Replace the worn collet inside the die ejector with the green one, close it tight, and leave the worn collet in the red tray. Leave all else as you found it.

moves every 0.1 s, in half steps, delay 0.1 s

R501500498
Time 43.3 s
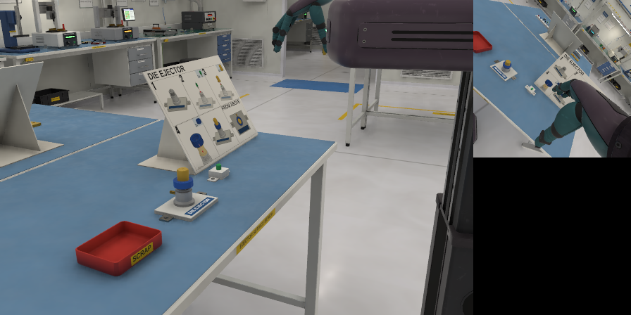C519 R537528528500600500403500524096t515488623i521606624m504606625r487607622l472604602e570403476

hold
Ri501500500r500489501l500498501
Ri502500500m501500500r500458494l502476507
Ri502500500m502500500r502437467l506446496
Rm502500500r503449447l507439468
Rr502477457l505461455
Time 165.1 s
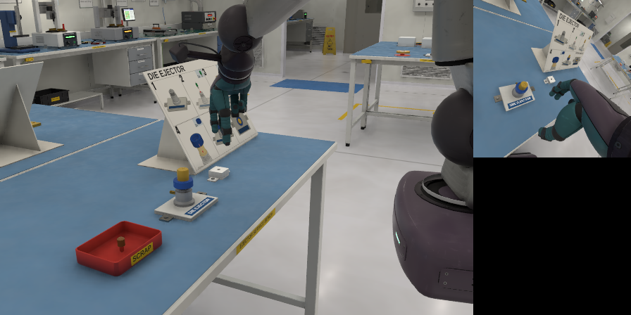C519 R492564473500600500479500598070t515504624i524589626m506589625r490540566l478539560e565460414

done
